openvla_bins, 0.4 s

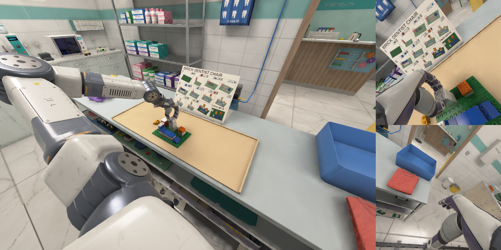R 537 340 -84, 0 78 63, 78 -39 48, 96, tips 15 -12 123, 21 106 124, 4 106 125, -13 107 122, -28 104 102. L -86 -37 714, 0 77 64, -59 52 -63, 26, tips 15 -26 124, 23 -66 126, 6 -66 125, -10 -43 56, -22 -42 51. Base. Head 52 39. Camera 519, 0 -78 -63

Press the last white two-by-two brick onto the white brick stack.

128 128 128 128 128 128 255 128 128 128 128 128 128 128 128 128 128 128 128 128 128 128 126 137 135 128 128 128 27 128 128 128 128 128 128 128 128 128 128 128 128 128 128 128 128 128 128 128 128
